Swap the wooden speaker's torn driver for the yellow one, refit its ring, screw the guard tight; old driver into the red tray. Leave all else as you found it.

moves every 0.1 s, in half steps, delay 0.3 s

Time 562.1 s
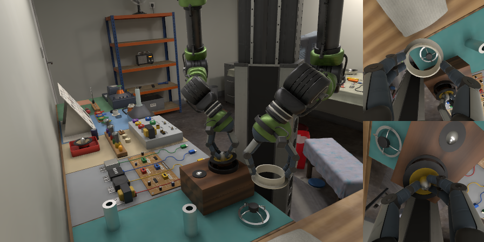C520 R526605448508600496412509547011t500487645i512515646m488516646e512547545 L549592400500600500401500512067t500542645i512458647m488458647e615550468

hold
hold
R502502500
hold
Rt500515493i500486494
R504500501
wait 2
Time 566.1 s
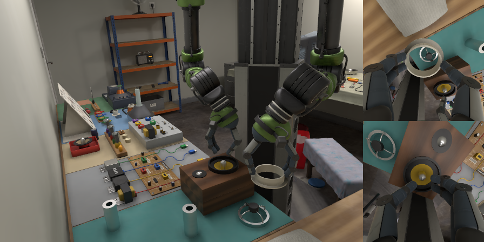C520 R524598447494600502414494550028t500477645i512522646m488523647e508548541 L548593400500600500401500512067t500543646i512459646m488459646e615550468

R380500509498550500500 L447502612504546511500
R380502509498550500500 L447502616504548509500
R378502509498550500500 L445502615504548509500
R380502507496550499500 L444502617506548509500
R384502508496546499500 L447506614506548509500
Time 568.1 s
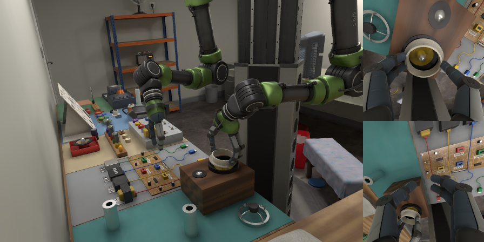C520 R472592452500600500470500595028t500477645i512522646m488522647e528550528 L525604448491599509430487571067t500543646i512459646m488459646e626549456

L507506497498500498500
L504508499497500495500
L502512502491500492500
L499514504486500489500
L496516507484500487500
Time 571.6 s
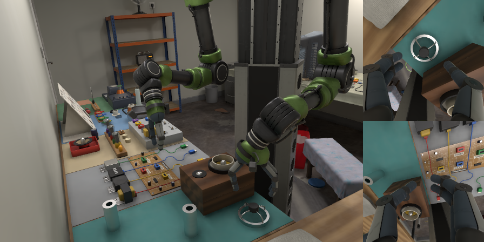C520 R472592452500600500470500595028t500477645i512522646m488522647e528550528 L542618413505600499405505532084t500551646i512450646m488450646e620549466

hold
hold
hold
L502512500t500492500i500509500m500509500
L502522500t500489500i500512500m500513500
L502530500t500489500i500512500m500513500
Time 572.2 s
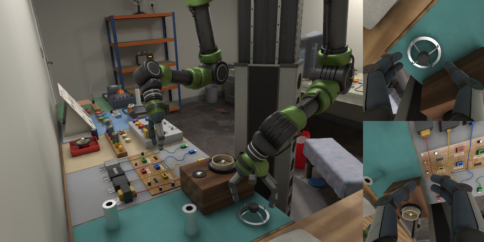C520 R472592452500600500470500595028t500477645i512522646m488522647e528550528 L542625413505600498405506531084t500551646i512450646m488450646e620550465

L502530500t500489500i500512500m500512500
Lt500488500i500512500m500512500
L502512500t500488500i500512500m500512500
Lt500488500i500512500m500512500
Lt500487500i500512500m500512500
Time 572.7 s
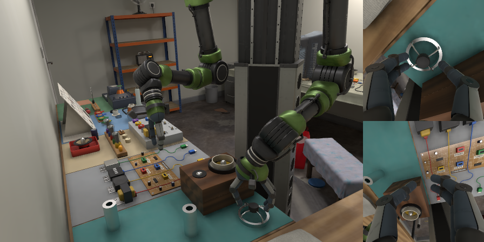C520 R472592452500600500470500595028t500477645i512522646m488522647e528550528 L542629413505600498405506531056t500538646i512464647m488465646e619550464

Lt500487500i500512500m500511500
Lt500497499i500502500m500502500
Lt500497498i500501499m500503499
Lt500496497m500504498
Lt500490497i500507498m500508498
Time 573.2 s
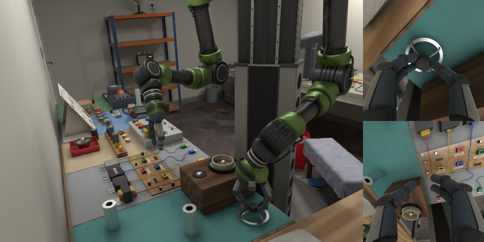C520 R472592452500600500470500595028t500477645i512522646m488522647e528550528 L542630413505600498405506532024t500521646i512481647m488479647e619550464

Lm500509498
Lt500490498i500509498
Lt500490497m500510497
hold
hold
L502486500
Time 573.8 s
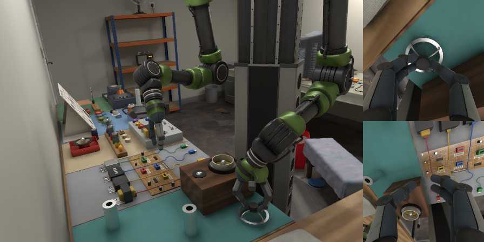C520 R472592452500600500470500595028t500477645i512522646m488522647e528550528 L542630413505600498405506531023t500520645i512480646m488480647e619550464

L502464500
L502428500
L504398501
L504374501i500509497m500510497
L504366503t500489497i500510497m500511497
L495368513500506500500t500488496i500511496m500512496
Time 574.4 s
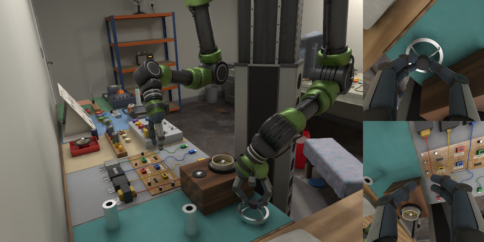C520 R472592452500600500470500595028t500477645i512522646m488522647e528550528 L542625413505600498405506532021t500519645i512481646m488480647e620550464

L485380534502512502500t500487496
L471414566502526502500
L457448593503536505500
L447478614503544505500
L443494623505548505500
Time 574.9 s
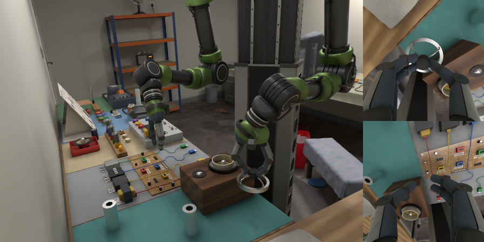C520 R472592452500600500470500595028t500477645i512522646m488522647e528550528 L542601414505600498406505533021t500519645i512482646m488481647e622549465

L443502621505548505500
L448506610505544505500
L461518582505532505500
L477526553
L491524525504508503500
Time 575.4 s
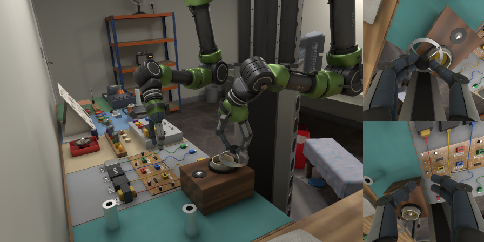C520 R472592452500600500470500595028t500477645i512522646m488522647e528550528 L532591434502600498418502557020t500519645i512482646m488481647e625550457

hold
L502506502
hold
hold
hold
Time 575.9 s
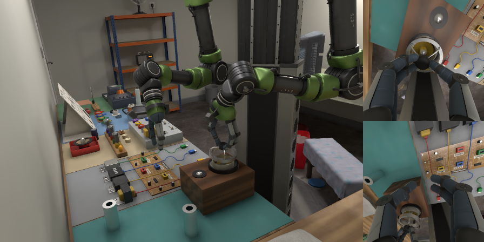C520 R472592452500600500470500595028t500477645i512522646m488522647e528550528 L525594448500600501430499571020t500519645i512482646m488481647e623551452

R515500499496492499500t500504500i500497500m500496499 L502512500495500495500
R527500497492486498500i500496500m500496499 L502520500491500492500
R548502493489474496500t500503500m500497500 L500522500491500492500
R561502490485466493500t500503499i500499500m500498500 L500516500
R570502487484460491500t500501500i500499500 L500512502496500497500
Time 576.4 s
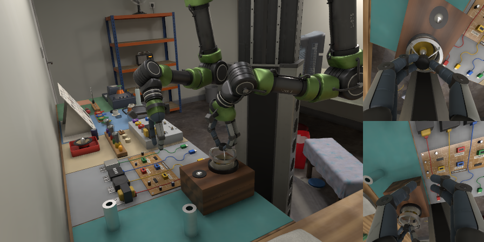C520 R473592452500600499468501595025t500479645i512521646m488520646e528550528 L525596448501600500430501571020t500519645i512482646m488481647e623551452

R574502488484460491500t500505498i500497499m500497499 L501510504
R574502486484460489500t500509497i500494498m500494498 L499510504496500497500
R572506488484460489500t500499501i500500501m500500501 L499510504495500497500
R568526487486462487500t500496502m500502501 L499512504493500495500
R559550489488466487500 L501514504493500495500
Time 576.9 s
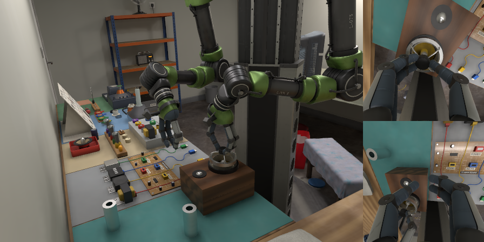C520 R485592449506599489446512583017t500483644i512518646m488517646e531548533 L525599448504600496430506571020t500519645i512482646m488481647e621551451

R542578492491476492500 L502514502
R525594497 L502514500
R512586500
R506566501
R502544500 L502504500
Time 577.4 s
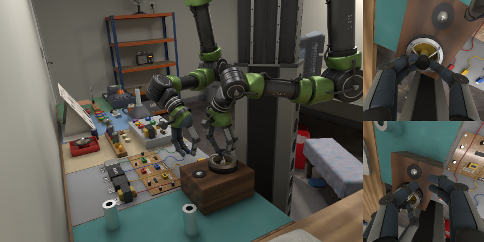C520 R497601446517597484429524567019t500481646i512518647m488518647e529548535 L524601448507599492430511571020t500519645i512482646m488481647e619551450

R502532500500500500500
R502520500
hold
Lt500489496i500512496m500513495
Ri500503502m500503502
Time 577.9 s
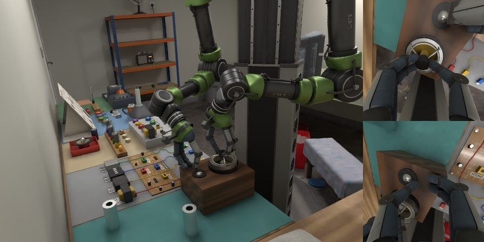C520 R498612446517597483429524566018t500481646i512516646m488516646e529548534 L525602449507599492430511571020t500519645i512482646m488480647e619551450

Ri500504502m500504502
Ri500505503m500505503
Lt500494498i500506498m500507498
Ri500506503m500506503 L502502500t500500501i500501500m500501500
Rm500506503 Lt500502500i500498500m500498500
Ri500507503 Lt500503500i500497500m500497500
Rm500507504 Lt500504500i500496500m500496500
Lt500508500i500492500m500492500
Ri500508504m500508504 L507500495504500503500t500516500i500484500m500485500
L512498490507500505500t500522500i500478500m500479500
Ri500509504m500509504 L520498483510500510500t500519500i500482500
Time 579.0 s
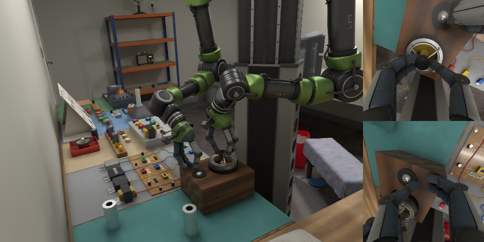C520 R497612446517597484429524566017t500481646i512516646m488516645e529548534 L524602449507599492430511571027t500522645i512478646m488477647e619551450

Ri500509503 L524500480512500513500
L522506482512500511500i500495500
Ri500510503m500509503 L514512489
Rm500510503 L507518495
L502520498
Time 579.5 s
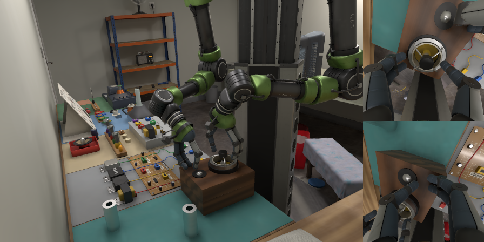C520 R498612446517597484429524566018t500481646i512516646m488516646e528548534 L526601447504600496430506571070t500544646i512457647m488457647e623551452

Ri500510503 L505516503
Ri500511503m500510503 L515510509
Rm500511504 L528506514
L542504514
Ri500511503 L553502502
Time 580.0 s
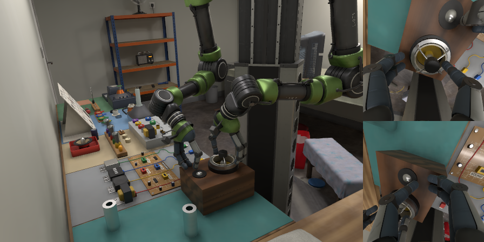C520 R498612446517597484429524566018t500481646i512517646m488517646e528548534 L528604445500600500430500571075t500547646i512454647m488455647e625550454

L560502487
Ri500512503m500512504 L556502466
L543502449
L520502439t500498500
Ri500512503 L494502436t500497500
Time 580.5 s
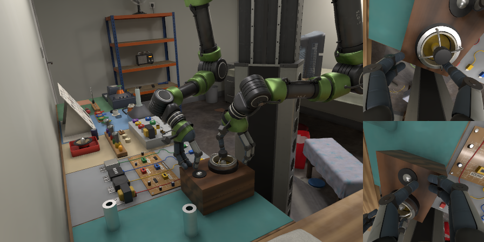C520 R498612446517597484429524566019t500481646i512517646m488517646e528548534 L535605447500600500430500571076t500548646i512454647m488455647e632547456

L470502443
Rm500512504 L451502458t500496500
L439502480
Ri500513503m500513503 L436502504
L445504530
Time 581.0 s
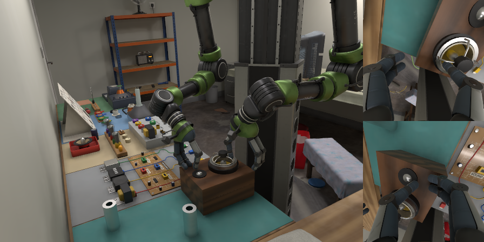C520 R498612446517597483429524566019t500481646i512517646m488517646e528548534 L540605436500600501430500571076t500548645i512454647m488455647e628548462

L460502549t500502500
Rm500513504 L482504562t500503500
L506502564500500502500t500504500
L531502559t500505500
L553502543
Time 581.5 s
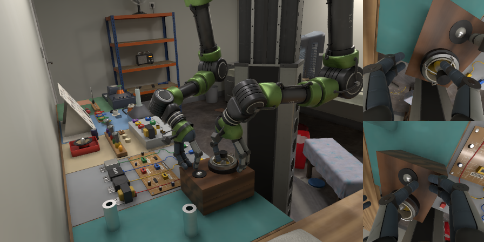C520 R498612446517597484429524566019t500481646i512518646m488518646e528548534 L528605435500600500430500571071t500543645i512454647m488455647e620551455

Ri500513504 L563502521t500504500
L568504497
L558504473
L546504452t500499500
L522502439t500497500
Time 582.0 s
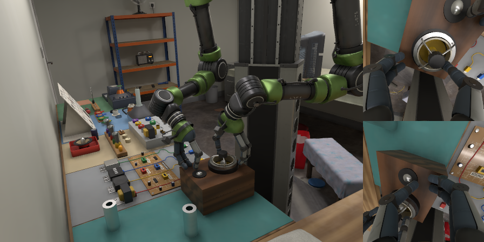C520 R498612446517597483429524566019t500481646i512518646m488518646e528548534 L532605446500600500430500571076t500548645i512454647m488455647e630548455

L499502434t500496500
L473502442t500495500
L454502454t500495500
Rm500514505 L442502476t500496500
L436502502
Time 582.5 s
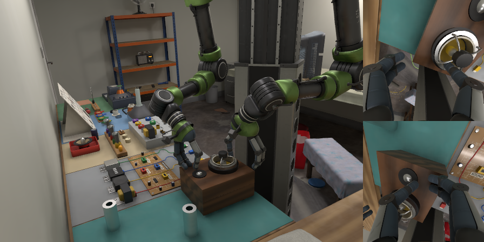C520 R498612446517597483429524566019t500481646i512518646m488518646e528548534 L541605438500600500430499571079t500551645i512454647m488455647e631547462

L442504527
Ri500513504 L456502548t500501500
L478504559t500503500
Rm500514504 L504502564
L529502559t500504500
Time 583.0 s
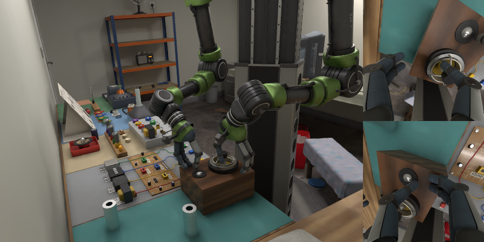C520 R498612446517597483429524566020t500481646i512518647m488518647e528548534 L529605434500600500430500571072t500544645i512454647m488455647e621551457

L550502547t500504500
L562504525t500504500
L567504501
L562504476
Ri500513503 L548502454
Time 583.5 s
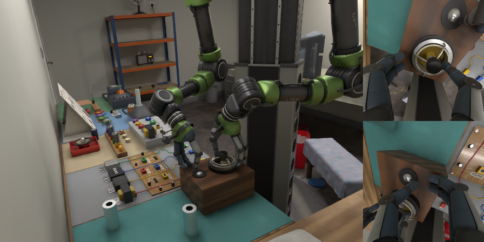C520 R498611446517597483429524566019t500481646i512518647m488518647e528548534 L530606446500600500430500571075t500547645i512454647m488455647e627549454

L526502442
L501502435t500497501
L477502440t500496501
Rm500515503 L455502450t500495501
L442502472t500496500
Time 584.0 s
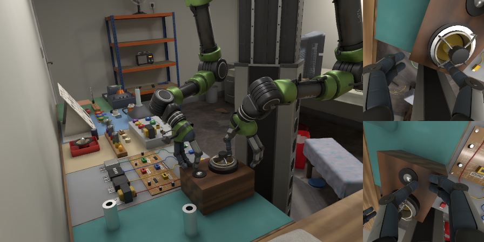C520 R498611446517597483429524566020t500481646i512518647m488518647e528548534 L540606442500600500430500571079t500551645i512454647m488455647e633546461

L435502497
L442502525
L454502546
L476504558t500502500
L499504565t500503500
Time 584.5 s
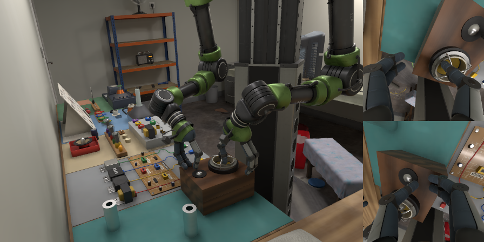C520 R498612446517597483429524566020t500481646i512518647m488518647e528548534 L534606433500600500430500571073t500545646i512454647m488455647e622550459

L522504562t500504500
L539502549t500504499
L547502530t500504499
L548502514
L542502504
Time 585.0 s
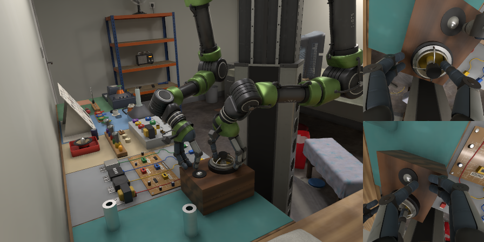C520 R498612446517597483429524566020t500481646i512518646m488518646e528548534 L527606444500600500430500571073t500545646i512454647m488455647e624550454

L535502497
L528504493
L522504490t500496501
Rm500515504 L518504491t500493501
Lt500491501
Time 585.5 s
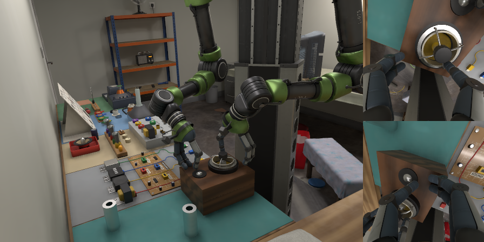C520 R498612446517597483429524566020t500481646i512518646m488518646e528548534 L536606447499600500430500571080t500552645i512454647m488455647e633547456

L511504496t500488501
Lt500487501
Lt500485501
Lt500484501
Lt500483501
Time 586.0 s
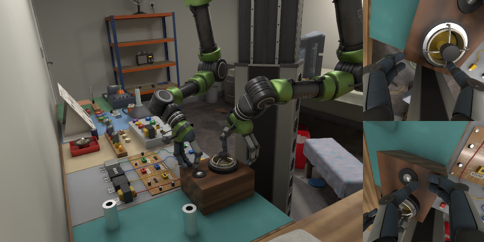C520 R498612446518597483429524566019t500481646i512518646m488518646e528548534 L538606446499600500429499571083t500555645i512454647m488455647e634546458

Ri500514504m500516504 Lt500482500
Lt500481500
Rt500496500i500517504m500519504 L507504497t500480500
R502514502t500488500i500527502m500529502 L498504502t500480500
R502510502t500480500i500539500m500541500 L488504508t500480499
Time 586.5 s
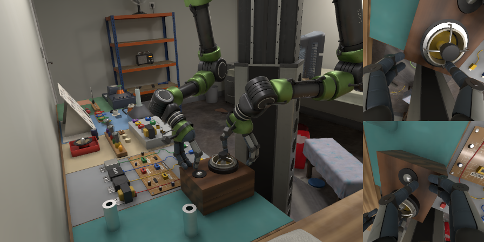C520 R498612446518597483429524566019t500481646i512518646m488518646e528548534 L538606446499600500429499571081t500553645i512454647m488455647e634546458

R502502502i500542498m500544498 L480504506t500480499
R501498504i500540497m500542497 L477502504
R501494504i500532497m500534496 L482496498
R501490504i500521497 L489488496t500491499
R498474502i500506500m500487502 L496478497t500495499
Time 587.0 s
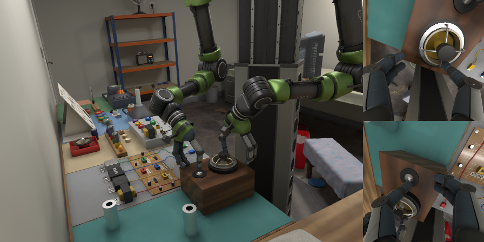C520 R498611446517597483429524566044t500468646i512529647m488529647e528548534 L537606447499600500430499571074t500546646i512454647m488455647e633547456

R493454503i500482502m500476503 L502466498t500499500
R483440505i500476503m500475503 L505444497t500503500
R468434508i500480502 L508422491t500506500
R453434511 L516416469t500510501
R443438511i500495500m500497500 L530426443t500510501
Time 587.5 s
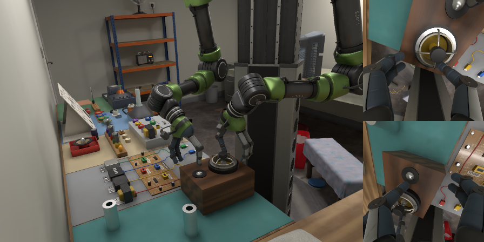C520 R497606446518597483429524566078t500461646i512559645m488553646e529548534 L533603447500600500430500571062t500534645i512454647m488455647e631548455

R445444511 L542444421
R451452511 L548456410t500504500
R466464509 L544470423
R476476508 L534480441
R489486504 L521490465
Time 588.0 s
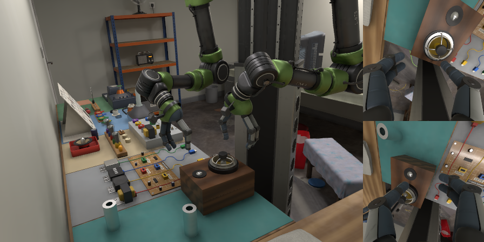C520 R489594448518597483429525566061t500461646i512539647m488539647e529549528 L536588441499600500430499571073t500545646i512454647m488455647e629548459

hold
hold
hold
hold
hold
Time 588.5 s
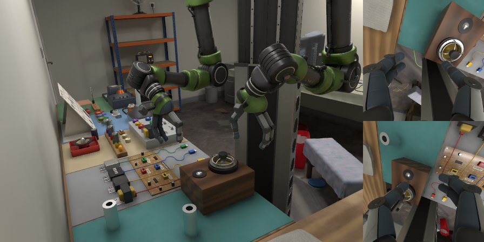C520 R482587450518597483429524566060t500461646i512538647m488538647e527551524 L543582428499600500430499571075t500547646i512454647m488455647e624549465

hold
hold
hold
hold
hold
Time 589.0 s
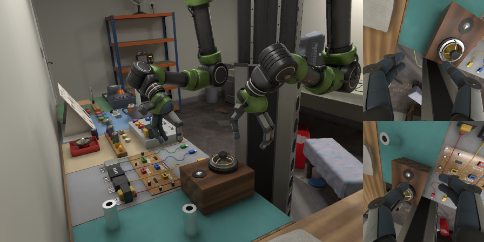C520 R482587450518597483429524566060t500461646i512538647m488538647e527551524 L543583428500600500430500571075t500547646i512454647m488455647e624549465

hold
hold
hold
hold
hold
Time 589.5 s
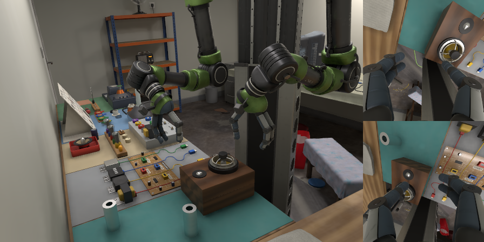C520 R482587450518597483429524566060t500461646i512538647m488538647e527551524 L543583428500600500430500571075t500547646i512454647m488455647e624549465

done
